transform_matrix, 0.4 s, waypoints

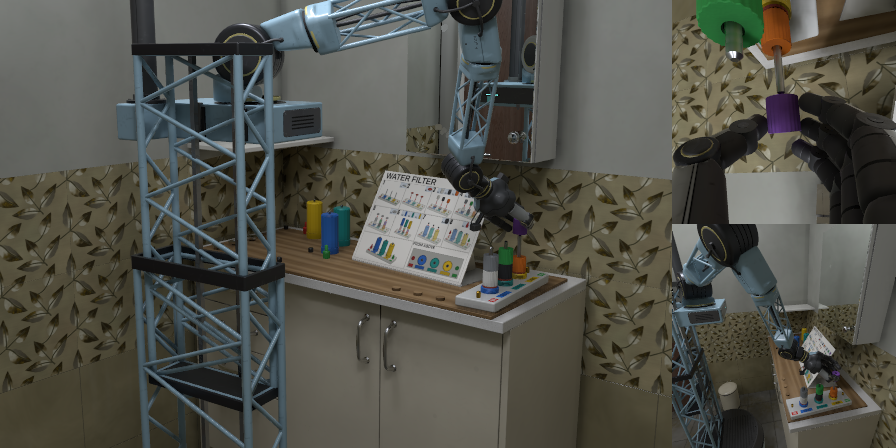R 682 -404 1059, 80 -24 -55, 37 92 14, 33, tips 0 -29 176, 30 24 178, 0 27 179, -30 21 178. Base. Camera -1356 -1179 1493, 81 54 -20, 56 -83 0
matrix: -0.470 0.372 0.800 0.682 0.314 0.918 -0.243 -0.404 -0.825 0.137 -0.548 1.059; gripper: 0.033; thumb: 0.000 -0.029 0.176; index: 0.030 0.024 0.178; middle: 0.000 0.027 0.179; ring: -0.030 0.021 0.178
base: 0.000 0.000 0.000

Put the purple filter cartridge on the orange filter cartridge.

matrix: -0.473 0.375 0.798 0.681 0.316 0.917 -0.244 -0.404 -0.823 0.136 -0.552 1.023; gripper: 0.018; thumb: 0.000 -0.024 0.175; index: 0.030 0.023 0.178; middle: 0.000 0.019 0.177
